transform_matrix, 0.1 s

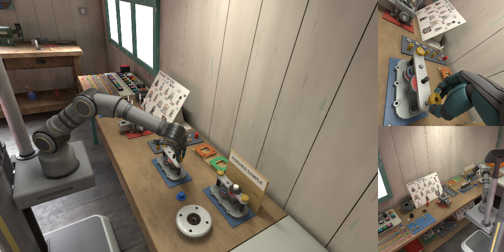R 506 -260 130, 2 -1 -100, 78 63 1, 20, tips 13 21 104, 21 54 105, 5 54 106. Base. Camera 110 -882 726, 49 71 -51, 85 -52 8
matrix: -0.631 0.776 0.016 0.506 0.776 0.631 -0.011 -0.260 -0.018 0.006 -1.000 0.130; gripper: 0.020; thumb: 0.013 0.021 0.104; index: 0.021 0.054 0.105; middle: 0.005 0.054 0.106
base: 0.000 0.000 0.000

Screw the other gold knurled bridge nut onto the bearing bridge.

matrix: -0.631 0.774 0.052 0.505 0.774 0.632 -0.025 -0.259 -0.053 0.025 -0.998 0.126; gripper: 0.006; thumb: 0.013 0.035 0.101; index: 0.020 0.050 0.104; middle: 0.005 0.046 0.103
